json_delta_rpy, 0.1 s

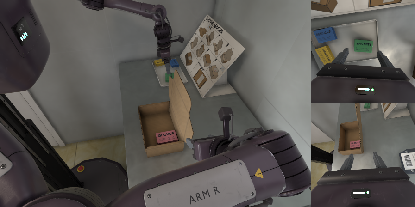R 532 -190 991, -5 71 -71, 100 1 -6, 60. L 572 365 884, 17 -4 -98, -21 -98 0, 89. Base. Camera 353 -466 1456, 12 70 -71, 98 -19 -2

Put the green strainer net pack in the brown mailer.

{"left": {"position": {"x": 0.3, "y": 0.0, "z": -10.1}}}
